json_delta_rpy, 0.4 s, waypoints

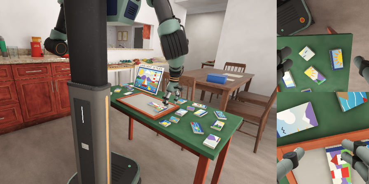R 234 -358 65, -1 0 -100, -85 52 1, 61, tips 0 -40 145, 12 38 146, -12 38 146. L 290 275 185, 0 0 -100, 47 89 0, 103, tips 0 61 145, 12 -59 147, -12 -59 147. Base. Camera -652 -490 422, 88 36 -32, 40 -92 5

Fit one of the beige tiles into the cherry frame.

{"right": {"position": {"x": -20.8, "y": -136.3, "z": 0.5}, "rotation": {"roll": -0.1, "pitch": 0.1, "yaw": -23.7}, "grip": 0.49, "thumb": {"thumb_x": 0.0, "thumb_y": -0.3, "thumb_z": 0.0}, "index": {"index_x": 0.0, "index_y": 0.2, "index_z": 0.0}, "middle": {"middle_x": 0.0, "middle_y": 0.2, "middle_z": 0.1}}, "left": {"position": {"x": 0.0, "y": 0.5, "z": -0.2}, "thumb": {"thumb_x": 0.0, "thumb_y": 0.0, "thumb_z": -0.1}, "index": {"index_x": 0.0, "index_y": -0.3, "index_z": 0.0}, "middle": {"middle_x": 0.0, "middle_y": -0.3, "middle_z": 0.0}}, "base": {"forward": -0.1, "left": -0.1, "turn_left": 0.0}}
